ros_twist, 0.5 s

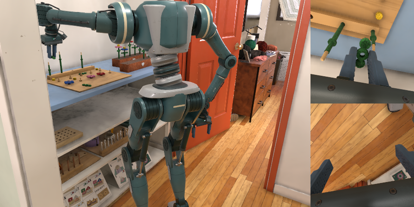R 107 -340 502, 0 0 -100, -1 100 0, 110. L 491 477 1006, 19 9 -98, -48 88 -2, 20. Base. Camera -1102 604 1283, 84 -42 -36, -44 -90 1

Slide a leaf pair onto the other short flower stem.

right_twist: {linear: {x: 0.000, y: 0.000, z: 0.000}, angular: {x: 0.00, y: 0.00, z: 0.00}}
right_gripper: {position: 0.110}
left_twist: {linear: {x: 0.008, y: 0.006, z: -0.014}, angular: {x: 0.05, y: -0.01, z: -0.17}}
left_gripper: {position: 0.000}
cmd_vel: {linear: {x: 0.000, y: 0.000}, angular: {z: 0.000}}
